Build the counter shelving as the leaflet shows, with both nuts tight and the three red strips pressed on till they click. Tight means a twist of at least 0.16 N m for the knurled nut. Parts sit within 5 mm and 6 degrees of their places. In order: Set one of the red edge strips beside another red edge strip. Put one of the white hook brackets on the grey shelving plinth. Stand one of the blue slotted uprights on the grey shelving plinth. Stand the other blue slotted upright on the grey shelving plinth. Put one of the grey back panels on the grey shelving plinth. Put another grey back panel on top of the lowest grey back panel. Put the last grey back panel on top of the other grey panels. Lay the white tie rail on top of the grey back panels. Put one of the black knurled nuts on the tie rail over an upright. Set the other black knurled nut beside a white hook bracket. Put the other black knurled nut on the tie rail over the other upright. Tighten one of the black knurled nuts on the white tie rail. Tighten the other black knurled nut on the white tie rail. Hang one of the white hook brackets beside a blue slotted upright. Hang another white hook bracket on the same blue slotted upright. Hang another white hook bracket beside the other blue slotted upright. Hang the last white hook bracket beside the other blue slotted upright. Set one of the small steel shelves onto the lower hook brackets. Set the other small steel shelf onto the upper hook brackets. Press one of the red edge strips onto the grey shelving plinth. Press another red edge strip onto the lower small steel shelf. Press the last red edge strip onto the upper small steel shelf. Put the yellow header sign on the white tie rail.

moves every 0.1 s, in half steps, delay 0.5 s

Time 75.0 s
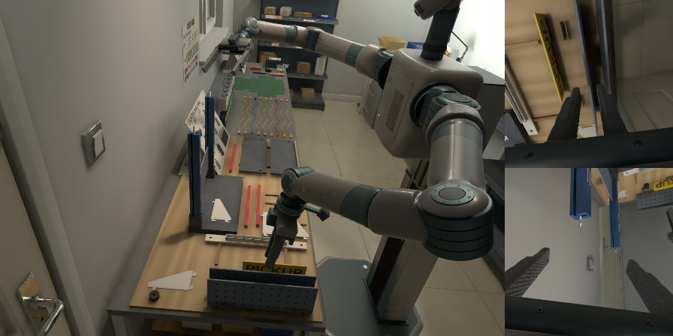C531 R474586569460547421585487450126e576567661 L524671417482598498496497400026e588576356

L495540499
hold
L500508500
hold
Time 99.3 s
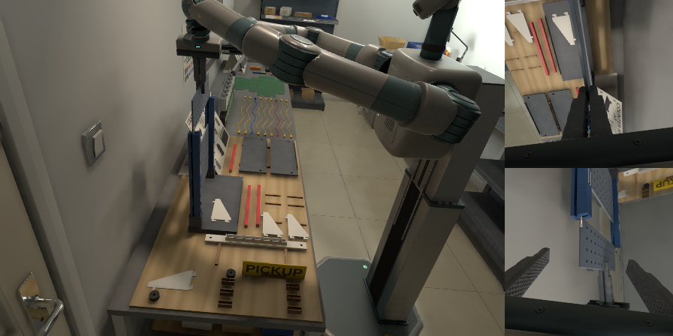C531 R474586570460546421585487450126e576567661 L464591524500598518400500504004e530544460

hold
L504496495
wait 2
L504528495
L505560497e493534488
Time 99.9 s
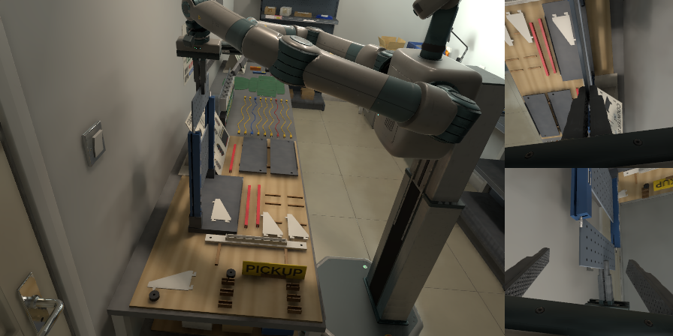C531 R474586570460546421585487450126e576567661 L464591523501598518400500504004e530544460

L503590498e490550483
L502596496e489554486
L504596495e490554487
L505586497
L506566499
L505544497
L503522498
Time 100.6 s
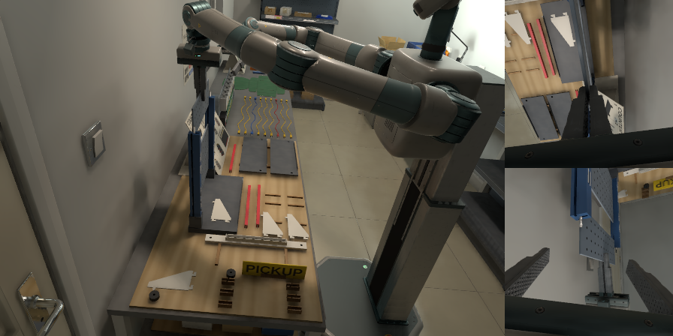C531 R474586570460546421585487450126e576567661 L464599523500598518400499504004e529548457

hold
hold
L503500498
hold
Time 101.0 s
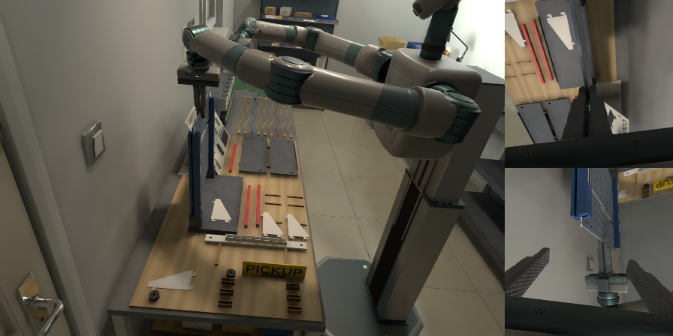C531 R474586569461546421585487450126e576567661 L464612523501598518400500504004e528555454

hold
L503502498500500500522
hold
L503500498
hold
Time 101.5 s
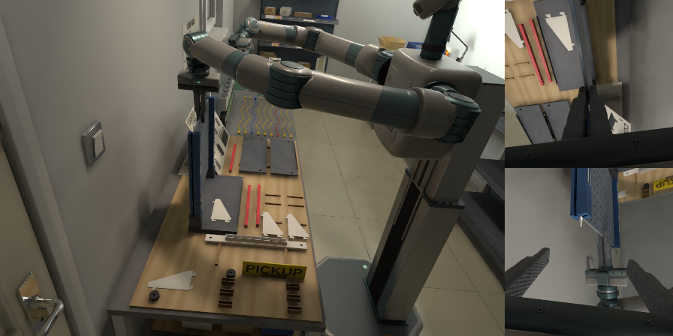C531 R474586569460546421585487450126e576567661 L464617523500598518400500504004e527557453

L505472497
L504430495
L503412498
L503430498
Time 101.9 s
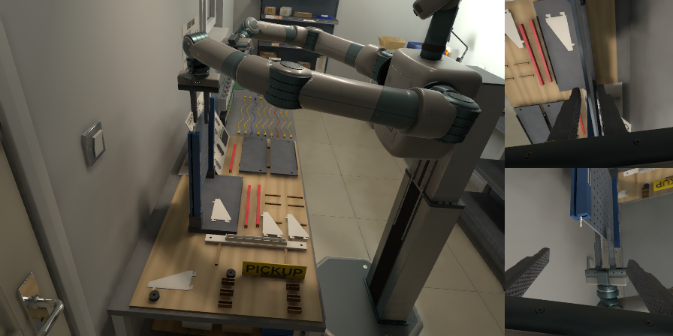C531 R474586570460546421585487450126e576567661 L464617523501598518400500504026e527558454

hold
hold
hold
hold
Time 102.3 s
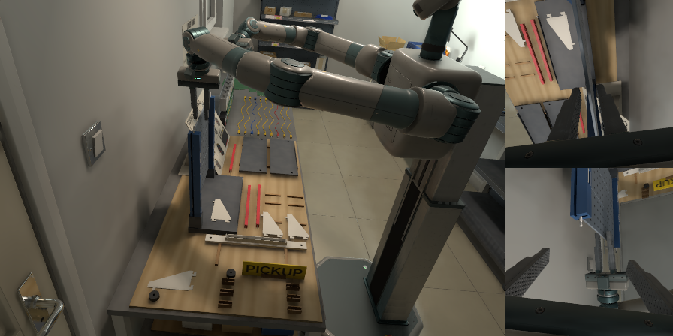C531 R474586569460546421585487450126e576567661 L464612523501598518400500504026e528556454

hold
L505498497
L527492495502508499505
L568484492503522498500e501494451
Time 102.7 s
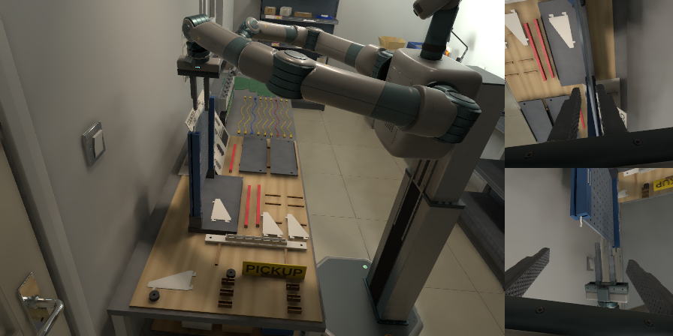C531 R474586570460546421585487450126e576567661 L464606523501598518400500504026e528552456

L601482486503536498509e503492424
L617490476505544497500e504498414
L612514465504546495500e504514418
L598540457503548493500
L581564449503548493500
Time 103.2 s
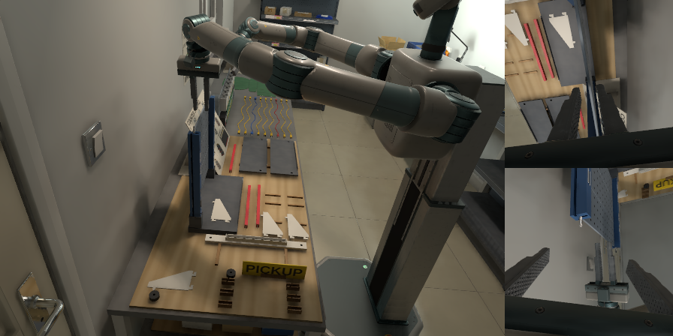C531 R474586570460546421585487450126e576567661 L464606523501598518400500504026e528552455

L570580441503548493500
L564590436505548492500
L563594434505548492500
L563594434503548493500e512566439
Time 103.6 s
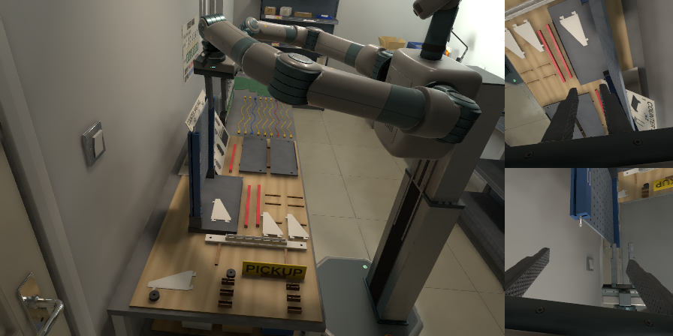C531 R474586569461546421586487450126e576567661 L481604521505598519403500526035e529551441

L563592434504548495500e512562446
L560592433504548495500e516558446
L560592433504548495500
L559594432502548496500
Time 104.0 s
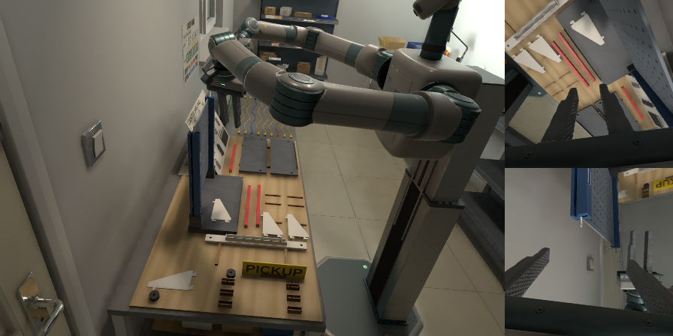C531 R474586570461546421585487450126e576567661 L493616512513597518414502550035e530559428

L560594433502548496500
L560594433502548496500
L557592433503546493500
L553594433503546493500e521552466
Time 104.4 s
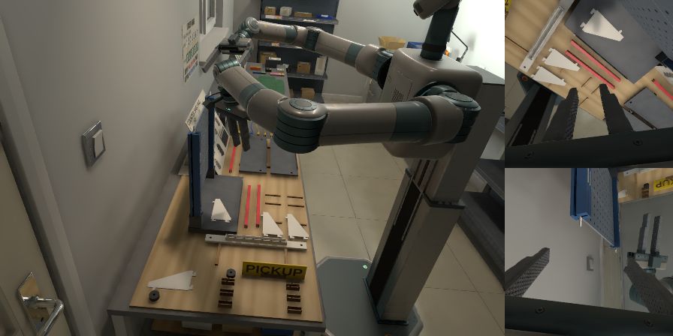C531 R474586569460546421585487450126e576567661 L502631502521597516430503572035e533569418

L543598432504546495500e520548471
L525606433502546496500
L500610434502546496500
L479614438502544496500
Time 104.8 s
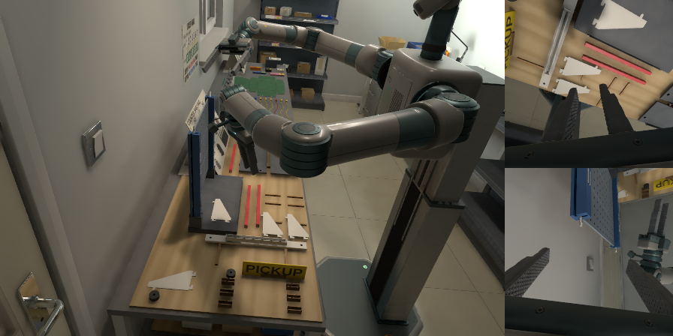C531 R474586569460546421585487450126e576567661 L511647491526596511452503588035e536579409

L462616441502542496500
L462596453503534498500
L474560469
hold
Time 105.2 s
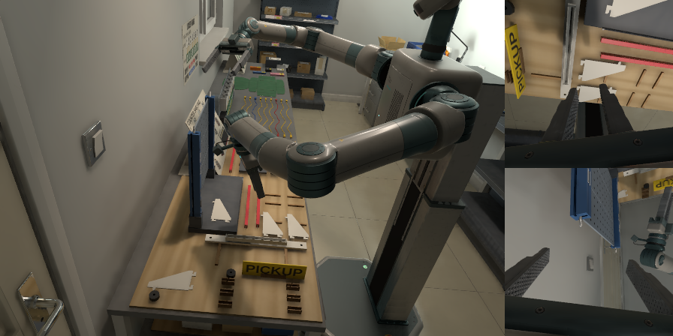C531 R474586569460546421585487450126e576567661 L519663481531595505476502597035e540587404

hold
hold
hold
hold
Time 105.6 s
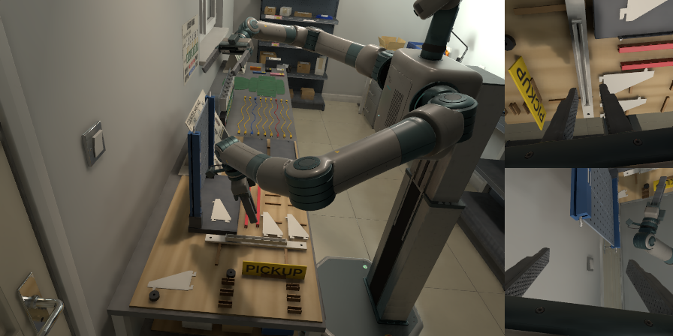C531 R474586569460547421585487450126e576567661 L514681471535594499500501600035e541597406

hold
L500498500
L498498501
hold
